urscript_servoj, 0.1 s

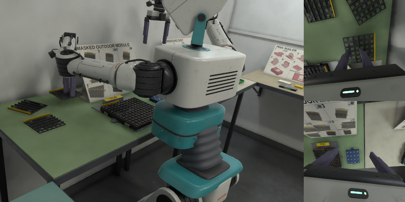R joints 128 21 -122 44 -55 105 -158, 570 -271 311, 0 0 -100, -9 -100 0, 128. L joints 85 25 -77 55 80 -96 -51, 610 223 61, 1 0 -100, 99 16 1, 41. Torso joints 287. Base. Camera -501 755 551, 66 -65 -38, -66 -74 13
servoj([2.2269, 0.3742, -2.1260, 0.7597, -0.9544, 1.8280, -2.7591]) # right
rq_move(0) # right
servoj([1.4850, 0.4296, -1.3490, 0.9663, 1.3927, -1.6744, -0.8968]) # left
rq_move(174) # left
set_torso([0.287])
set_base([0.000, 0.000, 0.0000])

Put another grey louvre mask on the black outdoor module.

servoj([2.2267, 0.3733, -2.1260, 0.7584, -0.9547, 1.8283, -2.7597]) # right
servoj([1.4902, 0.5822, -1.3620, 1.2717, 1.4581, -1.7108, -0.7399]) # left
rq_move(199) # left
set_base([0.000, 0.000, 0.0001])
